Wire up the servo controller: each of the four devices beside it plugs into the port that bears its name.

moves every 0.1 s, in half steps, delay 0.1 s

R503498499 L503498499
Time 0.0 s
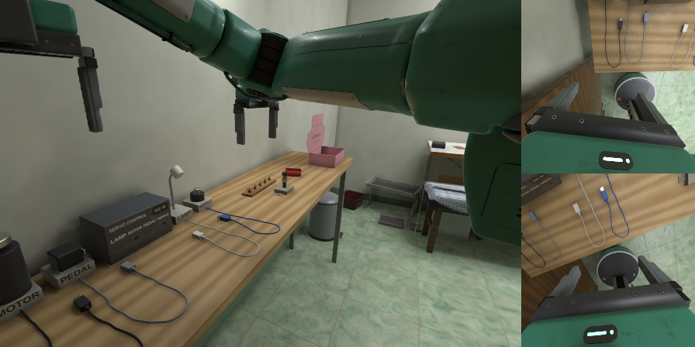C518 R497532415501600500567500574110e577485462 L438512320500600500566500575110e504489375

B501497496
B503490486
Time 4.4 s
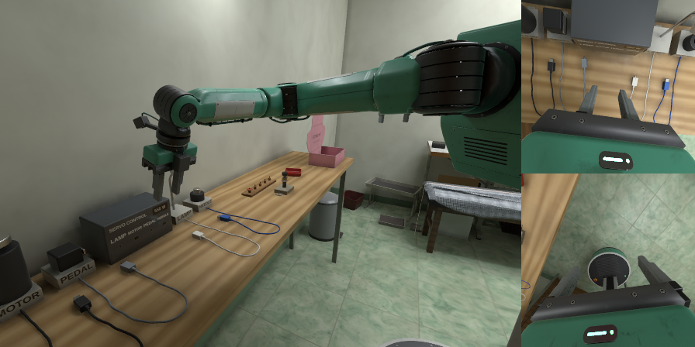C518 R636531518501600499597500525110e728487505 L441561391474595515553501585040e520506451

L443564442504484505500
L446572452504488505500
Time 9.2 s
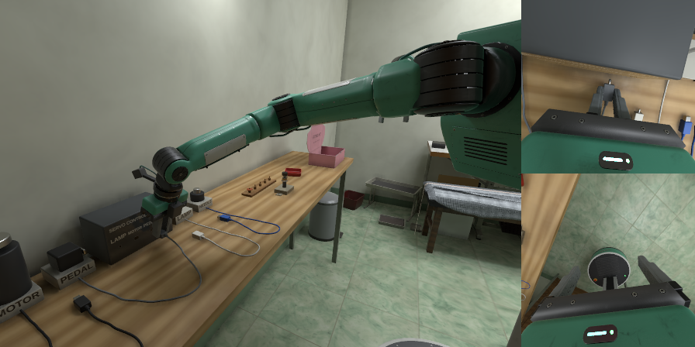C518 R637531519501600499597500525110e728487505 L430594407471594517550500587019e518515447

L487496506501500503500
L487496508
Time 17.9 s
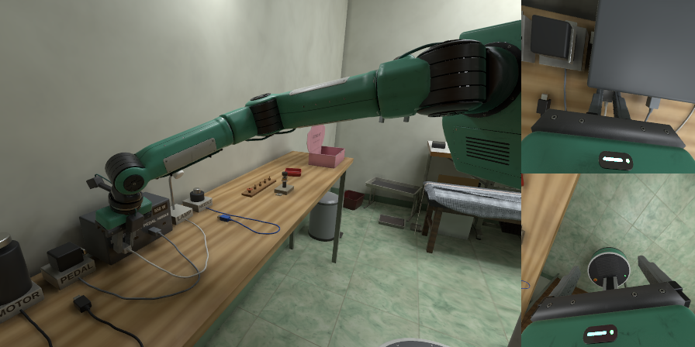C518 R637531518500600499597500525110e728487505 L414594390473595516550499587019e502515428

L505498496
L504496498501498503500
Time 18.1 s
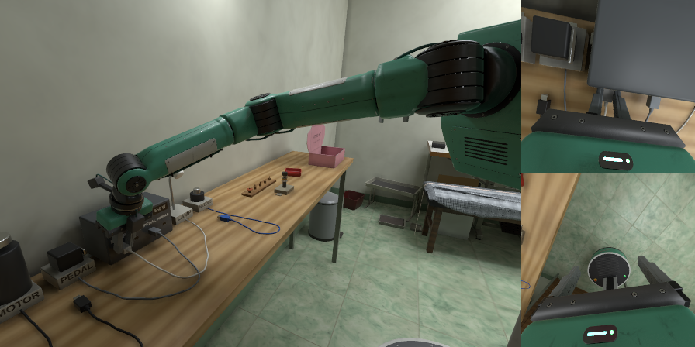C518 R636531519501600499597499524110e728487505 L414594390471594517550500587019e503514429

L504496498
hold
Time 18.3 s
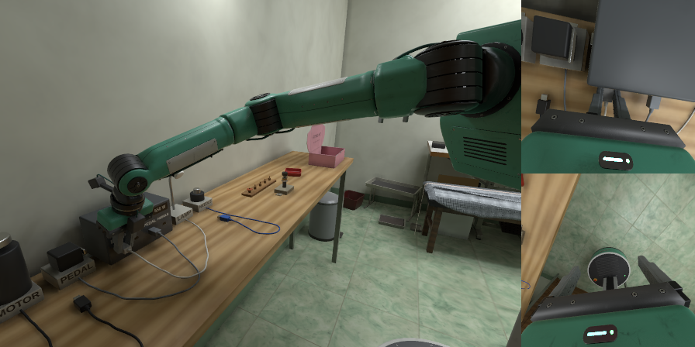C518 R636531519501600499597499525110e728487505 L414594390470594517550500587019e503514429

hold
L504496498500500500521
hold
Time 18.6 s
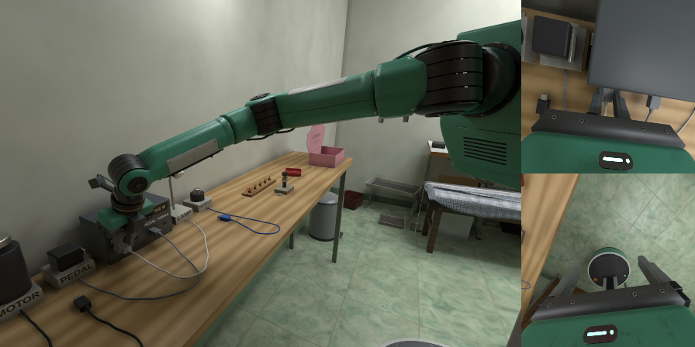C518 R636531519501600499597500525110e728487505 L414594390470594517550500587019e503514429

hold
hold
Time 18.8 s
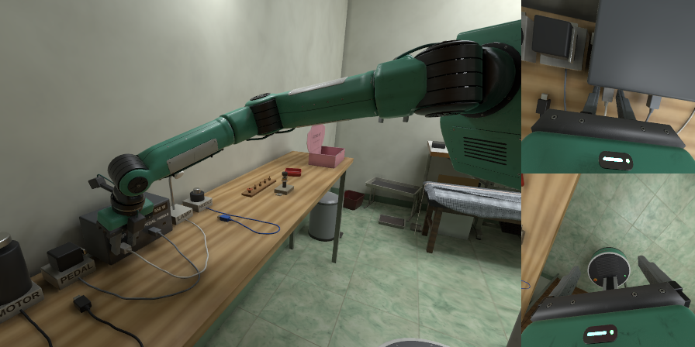C518 R636531519501600499597500525110e728487505 L414594389470594517549500587040e503514429

L502494497
L509474489
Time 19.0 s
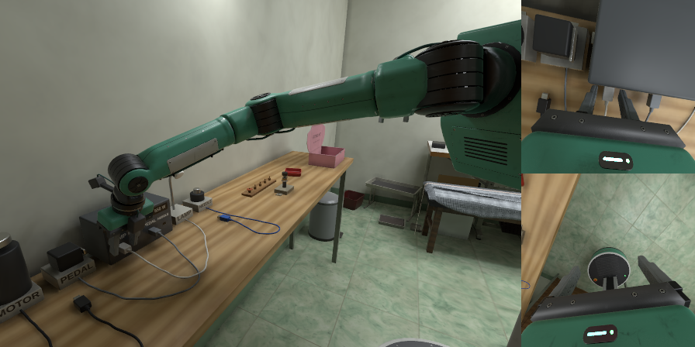C518 R637531518501600499597500525110e728487505 L414594389470594517549500587040e503514429

L516452477
L519440450500502500500
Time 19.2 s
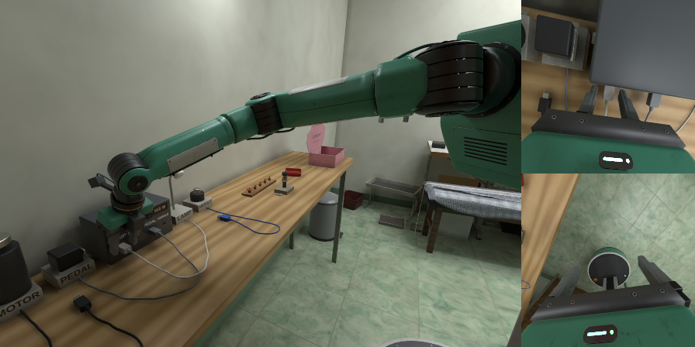C518 R636531519501600499597500525110e728487505 L414592389470594517550500587040e503513430

L518442423500506500500
L512462400500508500500
